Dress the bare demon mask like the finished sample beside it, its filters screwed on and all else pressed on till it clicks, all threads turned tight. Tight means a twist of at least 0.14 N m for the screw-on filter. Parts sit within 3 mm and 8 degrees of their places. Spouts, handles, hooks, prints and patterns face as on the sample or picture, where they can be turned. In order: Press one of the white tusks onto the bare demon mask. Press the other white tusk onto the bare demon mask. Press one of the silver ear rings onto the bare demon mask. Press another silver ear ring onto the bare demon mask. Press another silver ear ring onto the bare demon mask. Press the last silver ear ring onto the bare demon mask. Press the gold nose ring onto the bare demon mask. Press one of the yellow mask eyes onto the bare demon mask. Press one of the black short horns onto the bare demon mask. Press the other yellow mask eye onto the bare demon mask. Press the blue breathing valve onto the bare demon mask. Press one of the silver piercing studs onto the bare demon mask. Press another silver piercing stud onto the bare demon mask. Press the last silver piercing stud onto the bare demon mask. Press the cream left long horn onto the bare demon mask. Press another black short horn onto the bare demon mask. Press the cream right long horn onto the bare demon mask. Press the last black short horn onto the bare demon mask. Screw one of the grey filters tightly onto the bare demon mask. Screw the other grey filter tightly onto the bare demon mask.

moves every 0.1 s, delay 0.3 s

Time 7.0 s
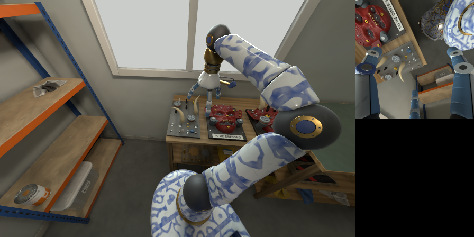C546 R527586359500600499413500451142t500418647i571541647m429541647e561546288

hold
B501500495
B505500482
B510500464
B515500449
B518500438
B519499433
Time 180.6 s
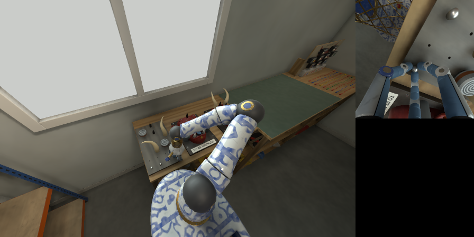C546 R495682337500600500456500590012t500486647i512507647m488507647e563575330

Rt500512493i485492490m514492490
Rt500511494i485492491
R500499500m513493492
R500492500t500510495
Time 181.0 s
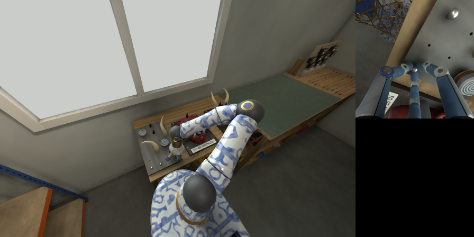C546 R495682337500600500456500590009t500487646i511506647m490506647e563575330

R500484502
R502476509
R504471520
R507473534
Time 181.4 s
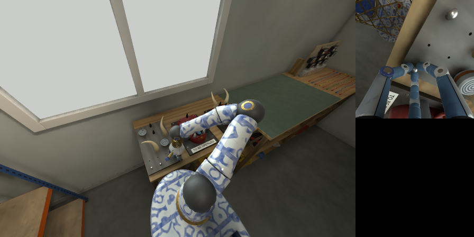C546 R495679337500600500456500590009t500488646i511506646m490506646e564573328

R510477545i484496492m515495492e507504497
R511482551e504509504
R511486552e500510509
R510489553
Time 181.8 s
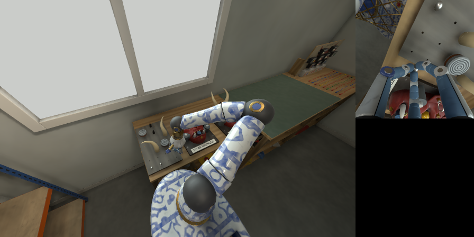C546 R497668348500600500456500590008t500490645i512504646m489504646e567571324

R511490553t500507497m516495492
R511491553
R510492551i483496491m516496491
R509495545
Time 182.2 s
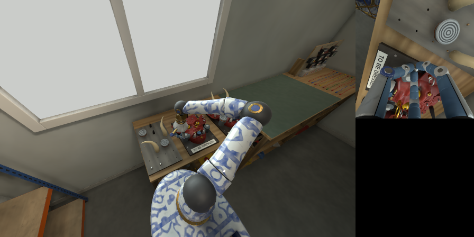C546 R501663368499600499456500590008t500490645i512505646m489505646e566574327

R507498536
R505502524
R502504514
R501503506t500505497i483496491m517495491
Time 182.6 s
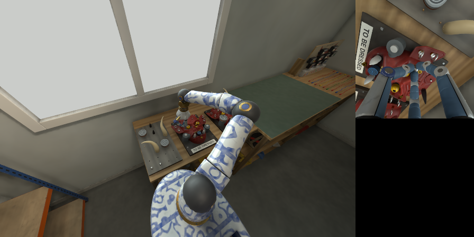C546 R505660389499600499456501590008t500491645i512505647m489506646e562579333

hold
hold
Rt500505498i482497491
Rt500504498
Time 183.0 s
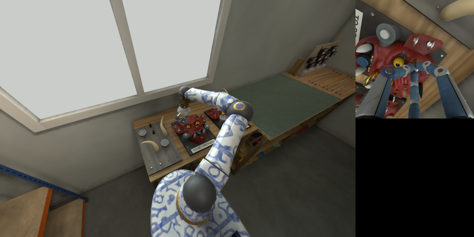C546 R506661396499600500456500590008t500491645i512506647m489506646e560582337

R500501498m517496491
R500503497
R500504498
R500505500m518496491
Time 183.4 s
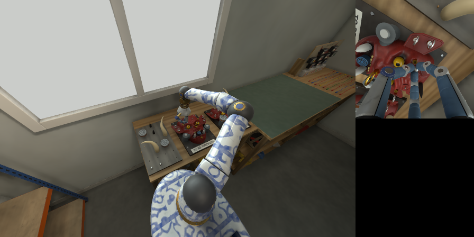C546 R506661396500600500456500590008t500491645i512506647m489506646e560582336

R500505500
R500504500t500503499
R500506500e501506502
R500507500
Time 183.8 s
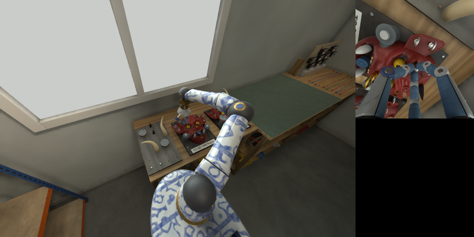C546 R506663395500600500456500590008t500491645i512506647m489506646e560582336

Ri482497491
R500506500
Rm518497491
hold
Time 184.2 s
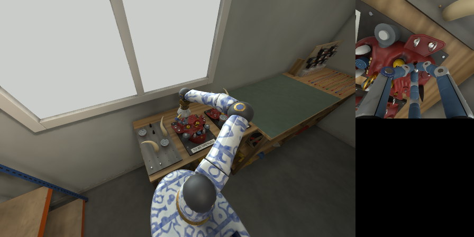C546 R506663395499600501456499590008t500490646i511506646m489505646e561583337

hold
R500505500
R500504500
R500503501
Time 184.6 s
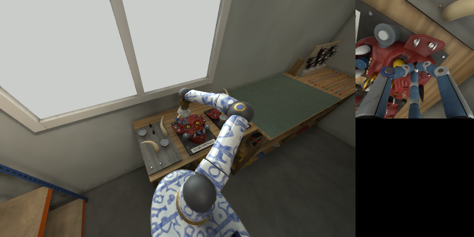C546 R506663395499600501456499590008t500490646i511506646m489505646e561583337

R501502501
R501501500
R501500498
hold
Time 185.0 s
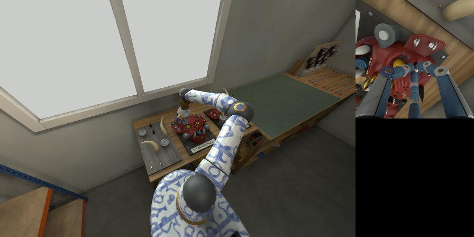C546 R506663395500600500456499590008t500490646i511506646m489505646e561583337

R499500500m518497492
R498499500
R498500500
R500501500
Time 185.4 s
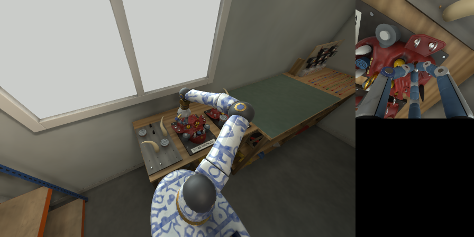C546 R506663395500600500456500590008t500490646i512506646m489506646e561583336

hold
R500502500t500503498
R500502500
R501502500
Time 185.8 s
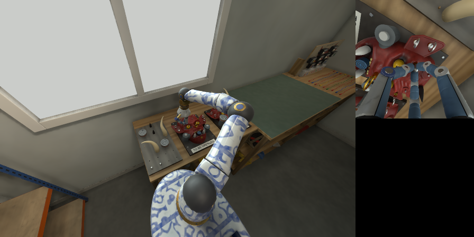C546 R506663395500600500456500590008t500490646i511506646m489506646e561583337

hold
R500502500m519497491
R500502500499500500500
R500502500t500503499
